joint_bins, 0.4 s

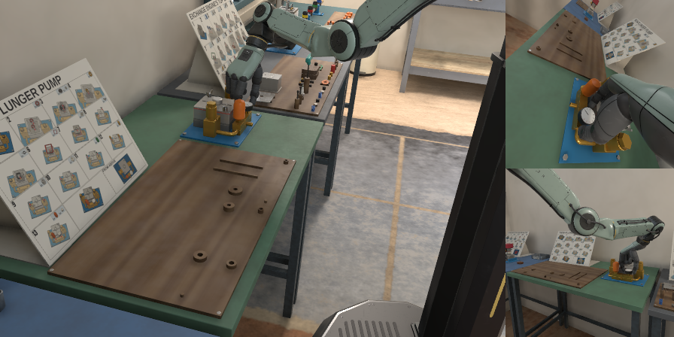R joints 53 37 57 34 -103 -103, 503 -383 870, -2 -2 -100, 57 82 -3, 30, tips 19 23 149, 19 89 150, 8 54 85, -13 49 76. Torso joints 710. Base. Camera 496 1088 1458, -1 -88 -48, -100 -1 6

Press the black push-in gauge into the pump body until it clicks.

130 121 167 135 111 162 63 128 128 128 128 128 128 128 127 129 128 128 129 128 128 128 128
